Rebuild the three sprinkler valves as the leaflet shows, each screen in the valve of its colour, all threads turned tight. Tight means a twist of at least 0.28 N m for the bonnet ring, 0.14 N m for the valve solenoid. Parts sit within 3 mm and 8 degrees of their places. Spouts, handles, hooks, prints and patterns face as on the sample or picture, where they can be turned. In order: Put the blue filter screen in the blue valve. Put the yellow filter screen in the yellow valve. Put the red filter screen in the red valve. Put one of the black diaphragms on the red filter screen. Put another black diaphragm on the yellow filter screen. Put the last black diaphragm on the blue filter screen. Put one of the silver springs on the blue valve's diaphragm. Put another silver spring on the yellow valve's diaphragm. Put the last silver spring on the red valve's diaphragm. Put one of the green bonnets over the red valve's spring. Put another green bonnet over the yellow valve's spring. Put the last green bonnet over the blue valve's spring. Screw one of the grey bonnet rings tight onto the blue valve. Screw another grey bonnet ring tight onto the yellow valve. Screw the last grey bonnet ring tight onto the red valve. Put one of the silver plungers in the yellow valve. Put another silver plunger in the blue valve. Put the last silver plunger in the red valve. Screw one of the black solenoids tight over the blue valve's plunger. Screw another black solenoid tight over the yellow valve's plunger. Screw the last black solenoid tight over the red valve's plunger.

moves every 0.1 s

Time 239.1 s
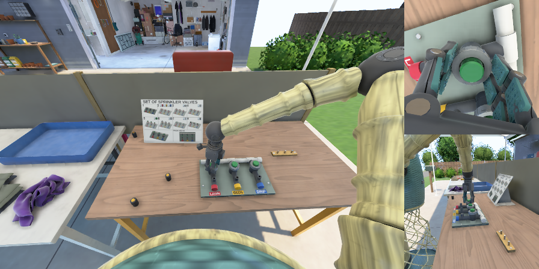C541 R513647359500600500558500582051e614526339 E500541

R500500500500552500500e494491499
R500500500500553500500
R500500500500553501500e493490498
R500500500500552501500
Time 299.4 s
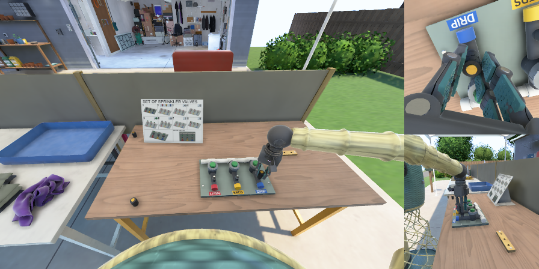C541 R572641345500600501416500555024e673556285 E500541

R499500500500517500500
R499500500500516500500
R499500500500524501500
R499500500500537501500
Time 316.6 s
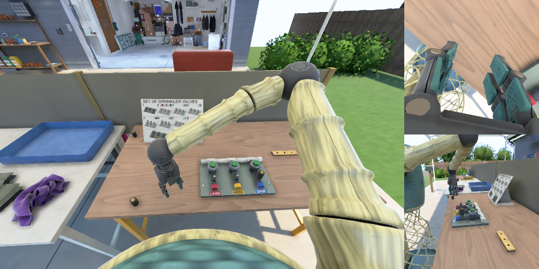C541 R466640325501600500582499557051e570539358 E500541

R447504491500471501500e446512507
R446505491500471501500e447513505
R447505491500470501500e447514502
R449506491500470501500e450515500
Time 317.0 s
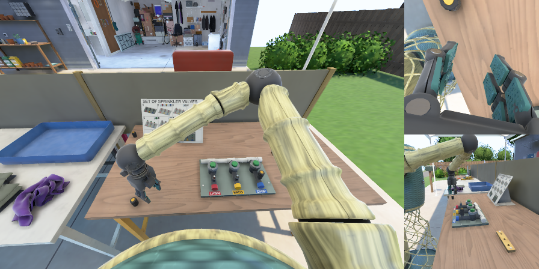C541 R440642320501600500544500590051e546545360 E500541

R452507491500470501500e453516498
R461508493500470501500e463515498
R471509495500473501500e472514498
R483508498500483501500e485509499
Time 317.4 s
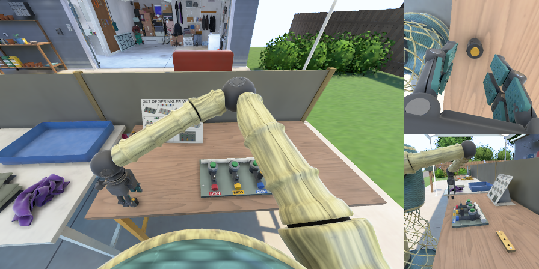C541 R423646316501600500501500600051e529551360 E500541

R492506499e492506499
R498503500e498503500
Re500501500
hold
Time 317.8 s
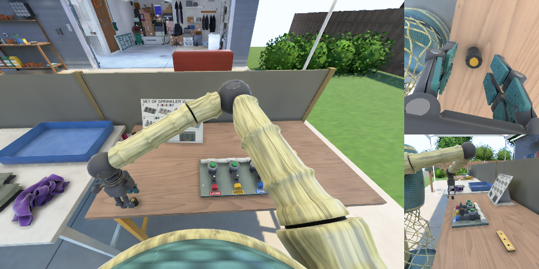C541 R421647316500600500496500600051e527552359 E500541

hold
R501505502501500500500
R502511504
R501513503e500509502
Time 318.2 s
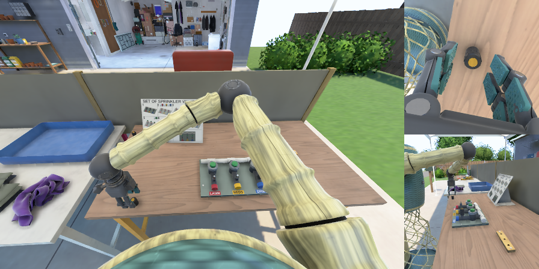C541 R421650317500600501496499600051e527553360 E500541

R500514501500500500487
R500511500
R500507500
hold
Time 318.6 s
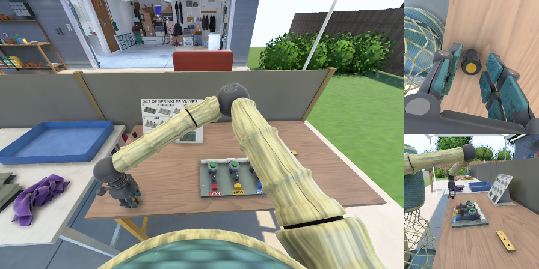C541 R421654317500600501496499600038e526556360 E500541

hold
hold
hold
hold
R500501500500500500481
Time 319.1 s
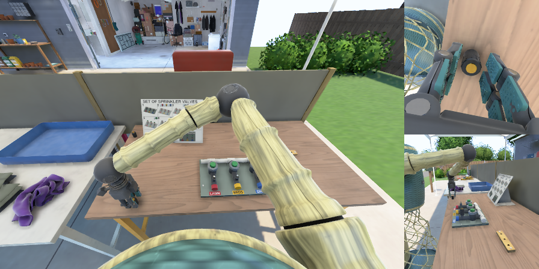C541 R421655317500600501496499600038e526556360 E500541

hold
hold
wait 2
R500499500500500500494
R501495500500494500500
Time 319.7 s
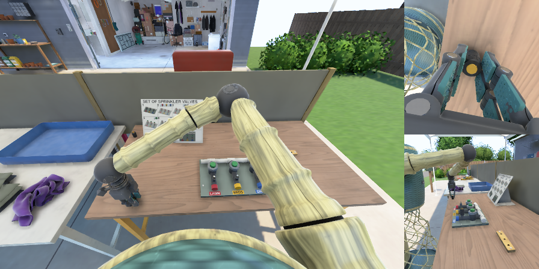C541 R421655317500600501496499600024e526556360 E500541

R504488500500484500500e507497501
R513483502500477500500e518496503
R526483505499475500500e530492504
R539485507499474500500e540491504
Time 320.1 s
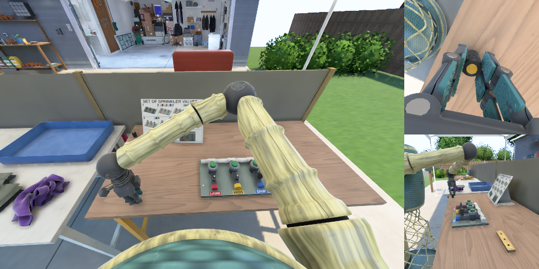C541 R427649318500600500466500594024e534553361 E500541

R547487509500474499500e548492504
R550489509500474499500e551492502
R551491509500474499500e553494500
R551491509500475499500e555495498
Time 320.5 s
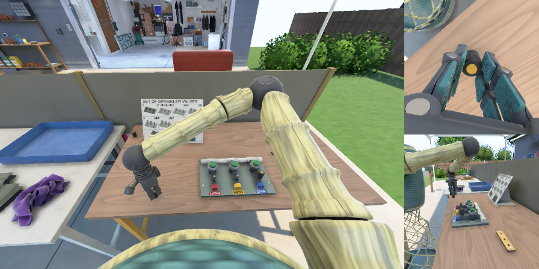C541 R449644322500600501432500573024e556550362 E500541

R551491510500475500500e558495495
R551491510499474500500e559496492
R551491509499474499500e557496489
R551491509500474499500e558497486
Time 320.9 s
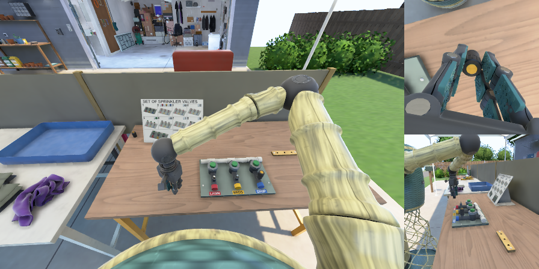C541 R468640326499600500411499546024e582548359 E500541

R551491509500475499500e559498483
R551491510500475499500e558497479
R551491510500474499500e558498476
R550490509500474499500e557500473
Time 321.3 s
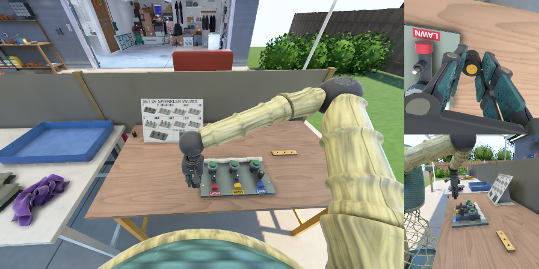C541 R493636331500600500400500504024e609548350 E500541

R550490510500475499500e556501470
R551491510500474499500e556503466
R550491510500474500500e555504462
R551491509500474499500e553506460
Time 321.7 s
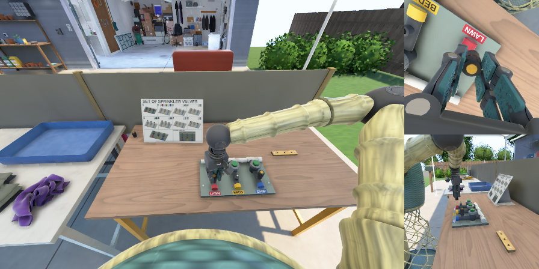C541 R515632335499600500406499465024e634549335 E500541

R551491510500475499500e548507458
R550494510500475499500e547508456
R549497509500474499500e542510456
R542502508500474499500e533513463
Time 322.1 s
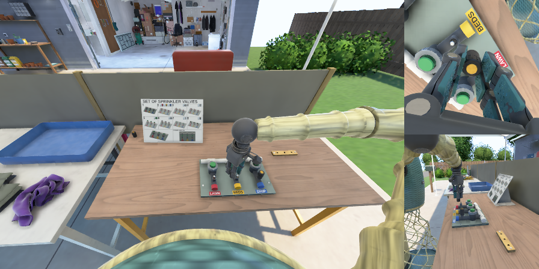C541 R537629339500600500427500432024e654553316 E500541

R531508506500474499500e523515474
R519511504500480499500e513510485
R508510503
R502506501500498500500
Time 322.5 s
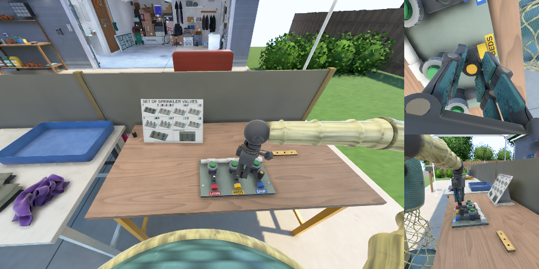C541 R547633341500600500448500415024e661558308 E500541

hold
hold
hold
R498500501
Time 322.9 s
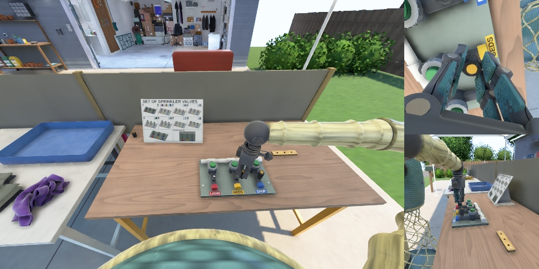C541 R547634341500600500448500414024e661558307 E500541

R497501502
R496501503
R495501503
R495501503
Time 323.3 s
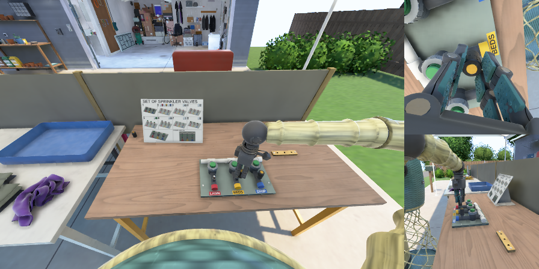C541 R545634342500600500448500414024e660558310 E500541

R495501503
R495502502
R496503502
R497503502
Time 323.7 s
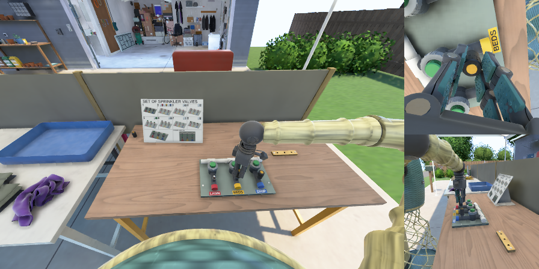C541 R543635343500600500448500414024e658558312 E500541

R498504501
R499505500
R500505500
R500505500
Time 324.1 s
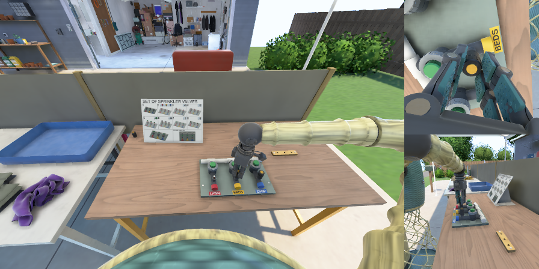C541 R543638343500600500448500414024e658558313 E500541

R500506499
R500506499
R500505500
R500504499500500500500
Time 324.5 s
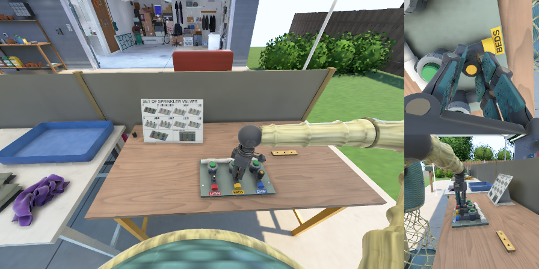C541 R543640344500600500448500414024e657559313 E500541

R500499499
hold
hold
hold
hold
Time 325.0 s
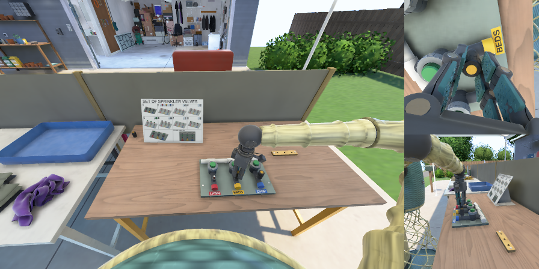C541 R543640343500600501448501414023e658559313 E500541

hold
R499500499500522500500
R499500499500543500500e499499501
R499500499500551500500
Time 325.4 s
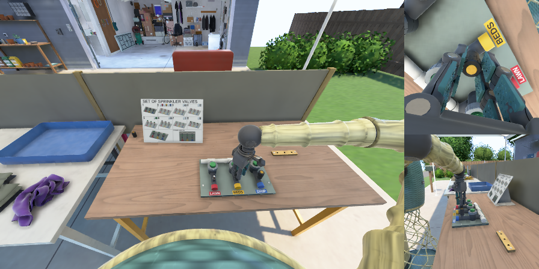C541 R543640343500600501418501442023e657558313 E500541

R500501499500551500500e501502500
R500501499500540500500
R500501499500526500500
R500501499500519500500
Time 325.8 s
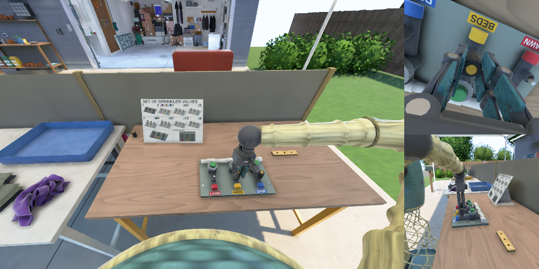C541 R543640344501600501400501491023e657558313 E500541

R500501499500517500500
R500501499500517500500e501503500
R500501499500517500500
R500501499500524501500
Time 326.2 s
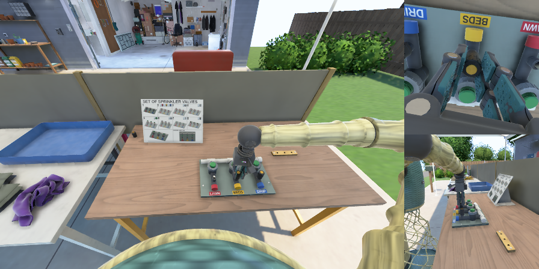C541 R543640343501600500402500517023e657559313 E500541

R500501499500537501500e501500498
R500501499500542500500
R500501499500533501500e500503499
R500501499500522501500
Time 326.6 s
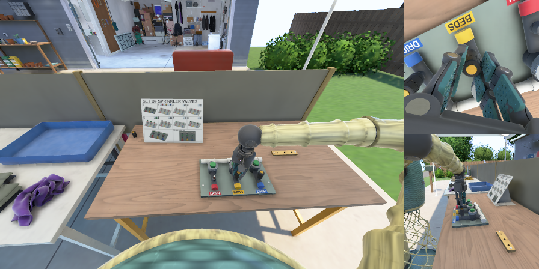C541 R543640343500600500423500564023e657558313 E500541

R500501499500518500500
R500501499500517500500
R500501499500517500500e501504500
R500501499500518500500
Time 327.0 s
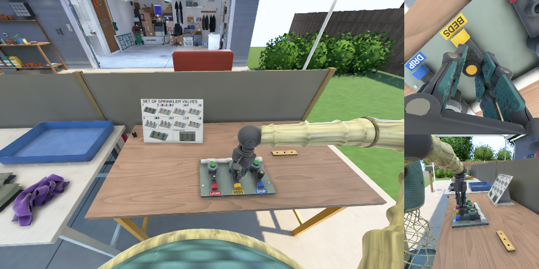C541 R543640343501600500442500581023e657559313 E500541

R500501499500530501500
R500501499500543501500e499499499
R500501499500539500500
R500501499500526500500
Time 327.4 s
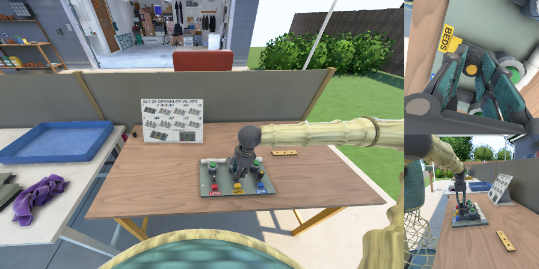C541 R543640344500600500490500600023e657558313 E500541

R500501499500519500500e500502500
R500501499500517500500
R500501499500517500500
R500501499500517500500
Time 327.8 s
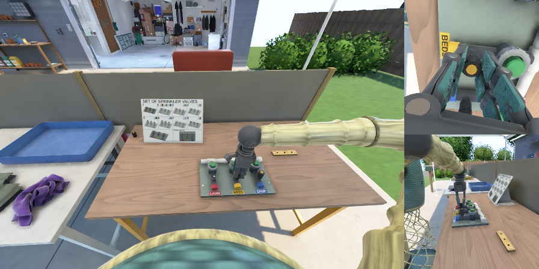C541 R543640344500600500513500599023e657558313 E500541

R500501499500524500500e501504500
R500501499500537500500
R500501499500547500500e500500500
R500501499500551500500
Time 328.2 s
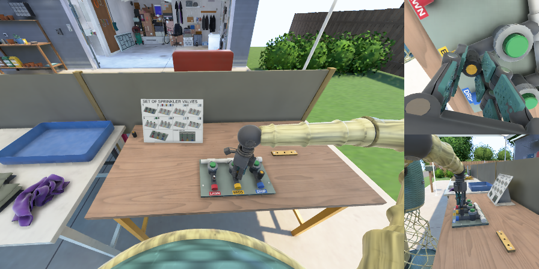C541 R543640344500600500560500580023e657558313 E500541

R500501499500548500500e500501500
R500501499500535500500
R500501499500523500500
R500501499500518500500
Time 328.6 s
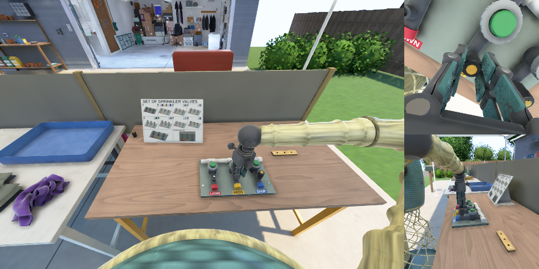C541 R543640344500600500593500538023e657558313 E500541

R500501499500517500500e500502500
R500501499500517500500
R500501499500518500500
R500501499500529500500e500501500
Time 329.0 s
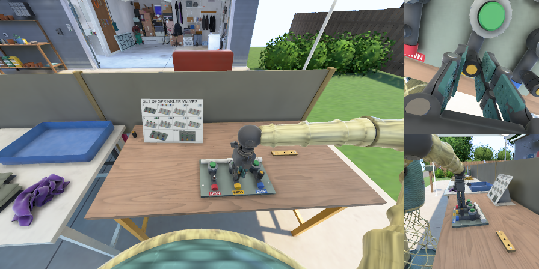C541 R543640344500600500600500507023e657558313 E500541

R500501499500543500500
R500501499500550500500e500501500
R500501499500551500500
R500501499500543500500e500501500
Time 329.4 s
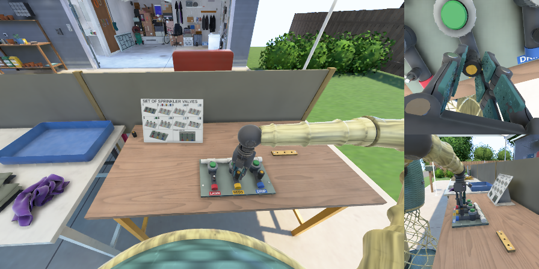C541 R543640344500600500580500440023e657557313 E500541

R499501499500529500500
R499501499500520500500
R499501499500517500500
R500501499500517500500e500503500
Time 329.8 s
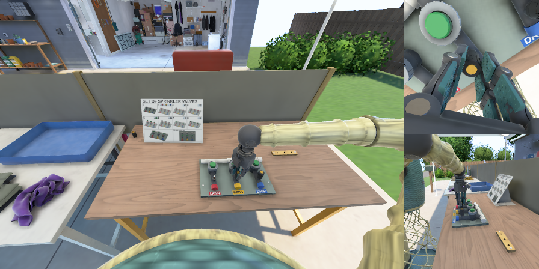C541 R543640344500600500557500418023e657557313 E500541

R500501499500517500500
R500501499500521500500
R499501499500534500500e499501501
R499501499500541500500
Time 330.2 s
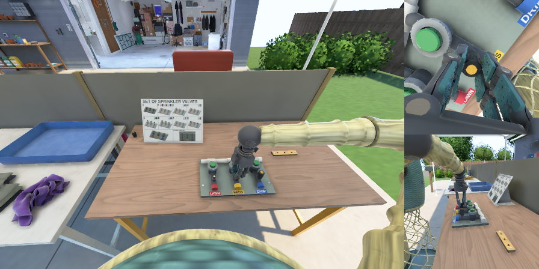C541 R543640344500600500520500402023e657558313 E500541

R499501499501528500500
hold
hold
R500500500500500500500
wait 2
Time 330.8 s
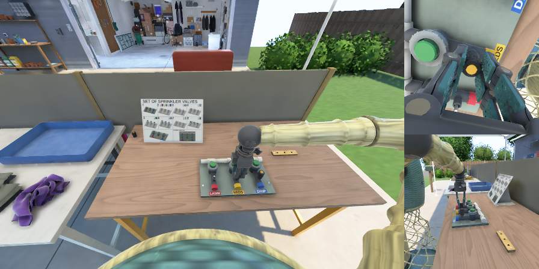C541 R543640344501600500503500400023e657557313 E500541

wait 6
R500500499500498500511
R499501499500493500500
R499501499500476500500
R500500500500458500500e502503499
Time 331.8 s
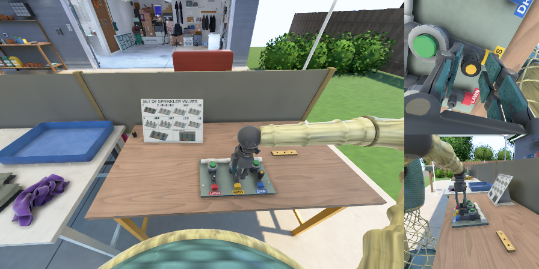C541 R543640343500600500520500402035e657557314 E500541

R500500500500450500500
R500500500500448500500e500501500
R500500500500448500500
R500500500500448500500e501501499
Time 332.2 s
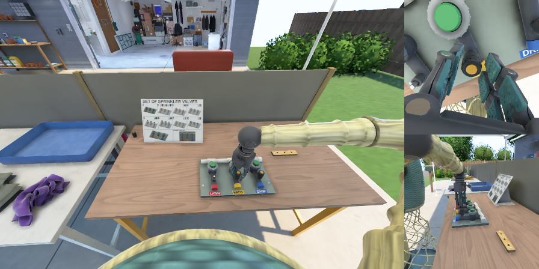C541 R543640343500600500577500436035e657557313 E500541

R500500500500448500500
R500500500500449500500e500502500
R499500500500449499500
R499500500500448499500e499501502
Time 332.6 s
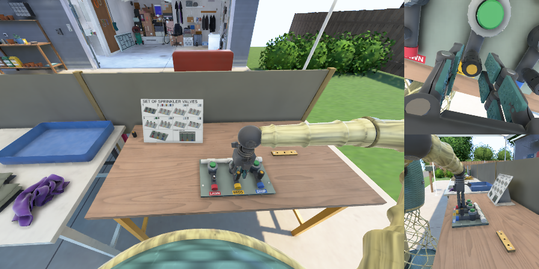C541 R543641343500600500598500518035e657558313 E500541

R500500500500448500500
R500500500500449500500e502502499
R500499499500448500500
R500500500500448500500e501501499
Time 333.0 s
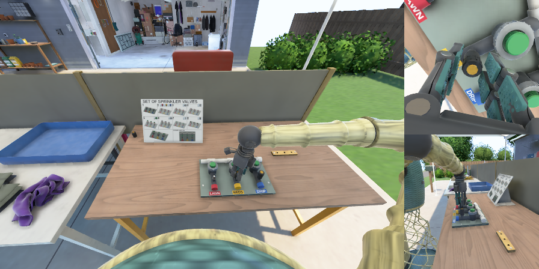C541 R543640343500600500557500582035e657558313 E500541

R500500500500448500500
R500500500500448500500e500502500
R499500500500448500500
R499500500500449500500e501501500
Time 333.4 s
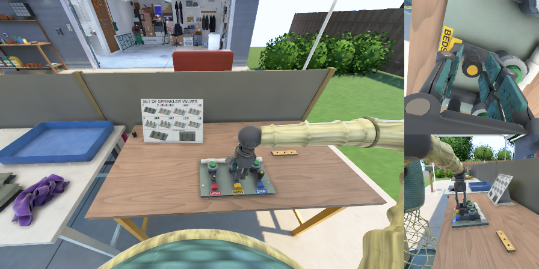C541 R543640343500600500491500600035e657558313 E500541

R500500500500449499500
R500500500500448499500e501501501
R500500500500448500500
R500500500500448500500e501500499
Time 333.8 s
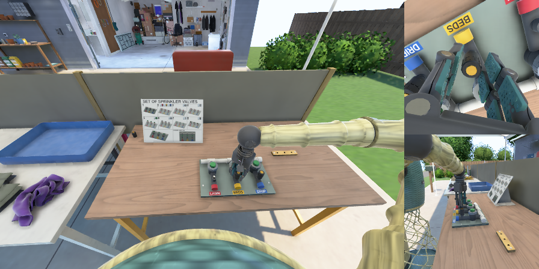C541 R543641343501600500424500565035e657558314 E500541

R500500499500448500500
R499500500500448500500e501503500
R499499500500449500500
R500500500500449500500e502501499
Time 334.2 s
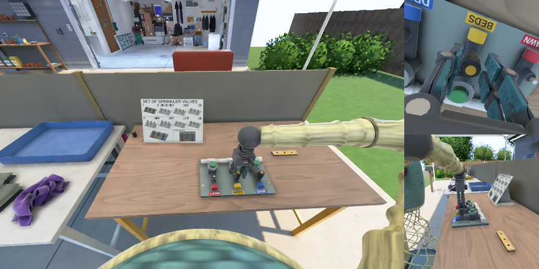C541 R543640343500600500402500482035e657558313 E500541

R500500500500448500500
R500500500500448500500e499500500
R500500500500449500500e501501499
R500500500500461500500
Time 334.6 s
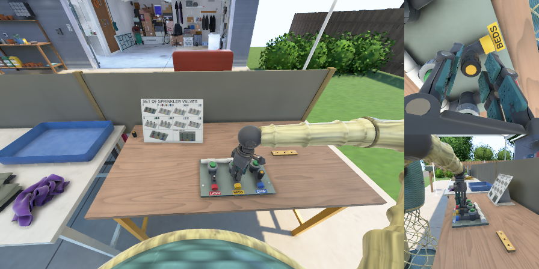C541 R543640343500600500443500418035e657558313 E500541

R500500500500480500485
R500500500500506500500e500501500
R500500500500532500500e500502500
R499500499500546500500
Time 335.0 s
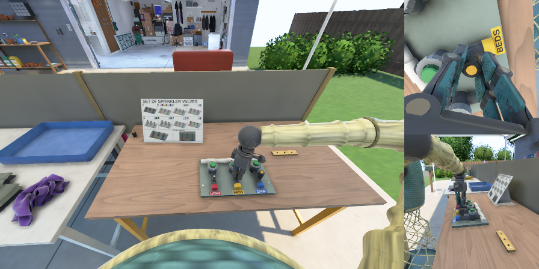C541 R543640343500600500439500421024e657558313 E500541

R499500499500550500500e500501501
R499500499500551500494
R500500499500551500500e500501500
R500500499500550500500
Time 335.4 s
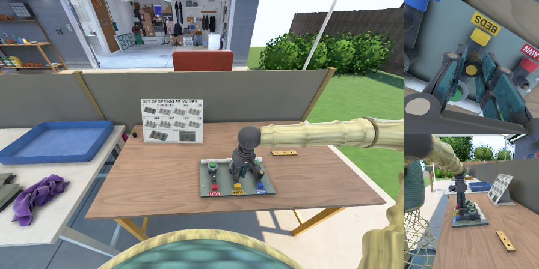C541 R543641344500600500401500484024e657558313 E500541

R500500499500550500500e500501500
R500500499500550500500
R500500499500550501500e502501498
R500500499500550500500
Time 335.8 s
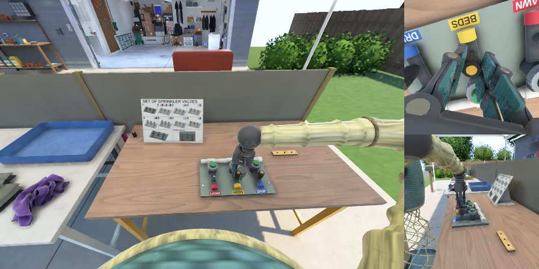C541 R543641343500600500417500556024e657558313 E500541

R500500499500541500500e500501500
R500500499500528500500
R500500499500520500500
R500500499500517500500
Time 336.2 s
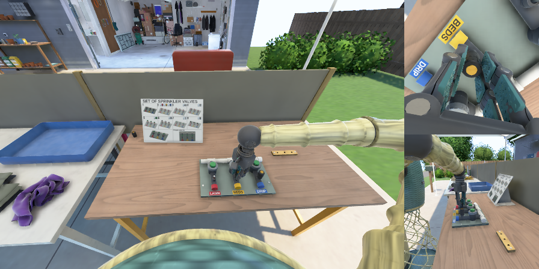C541 R543640343500600500453500588024e657558313 E500541

R500500499500516500500
R500500499500516500500e500502500
R500500499500520500500
R500500499500532500500e500502500
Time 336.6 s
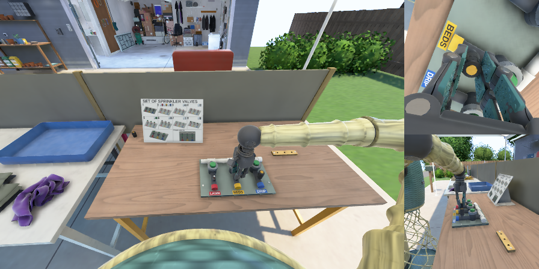C541 R543640343500600500474500597024e657558313 E500541

R500500499500544500500
R500500499501549500500e502500499
R500500499501550500500
R500500499500550500500e500500500
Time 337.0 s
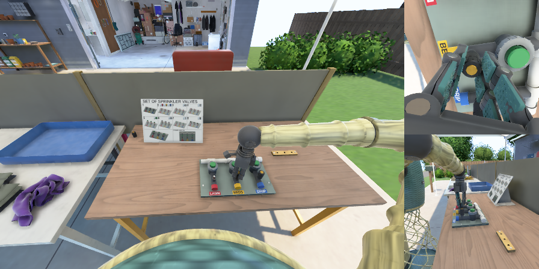C541 R543641343500600500538500592024e657558313 E500541

R500500499500550500500
R500500499500542500500e500501500
R500500499500529500500
R500500499500520500500
